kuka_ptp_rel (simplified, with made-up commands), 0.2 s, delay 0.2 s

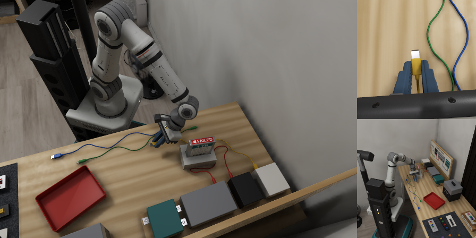R joints 18 12 119 -29 70 -41, 369 -204 65, -41 -34 -84, -62 78 -1, 14. Torso joints 274. Base. Camera 499 -635 940, -7 55 -84, 96 26 9

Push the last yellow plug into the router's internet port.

PTP_REL {A1 -7.58, A2 2.33, A3 -2.99, A4 -4.83, A5 5.54, A6 -0.17}
GRIP(0.0)
